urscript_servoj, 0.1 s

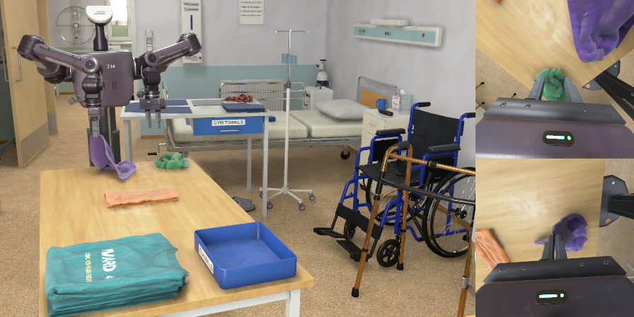R joints 118 21 -118 94 -71 25 75, 506 -91 1032, 0 0 -100, -100 8 0, 3. L joints 122 36 -118 105 -73 18 -74, 496 161 1050, 9 -1 -100, -77 -64 -6, 39. Torso joints 760. Base. Camera 2743 -273 1530, -90 33 -27, 35 94 0
servoj([2.0640, 0.3642, -2.0652, 1.6385, -1.2353, 0.4354, 1.3172]) # right
rq_move(249) # right
servoj([2.1270, 0.6260, -2.0521, 1.8337, -1.2795, 0.3102, -1.2837]) # left
rq_move(164) # left
set_torso([0.760])
set_base([0.000, 0.000, 0.0000])

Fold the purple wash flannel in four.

servoj([2.0979, 0.3675, -2.0570, 1.6423, -1.2524, 0.4620, 1.2583]) # right
rq_move(255) # right
servoj([2.1247, 0.6926, -2.0448, 1.8781, -1.2285, 0.2894, -1.3391]) # left
set_base([0.000, 0.000, 0.0001])
